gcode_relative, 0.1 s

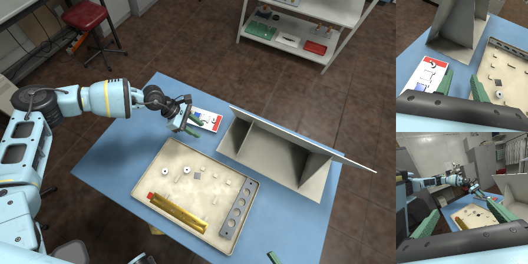R 422 -40 289, 2 100 -7, 100 -2 -4, 110. L 573 382 96, 49 -53 -69, -74 -67 -1, 41. Base. Camera 364 67 783, 26 39 -88, 84 -54 1

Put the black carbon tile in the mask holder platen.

T2 G91 G1 X-12.0 Y-20.1 Z-1.5 A0.0 B0.1 C1.3 S40.9
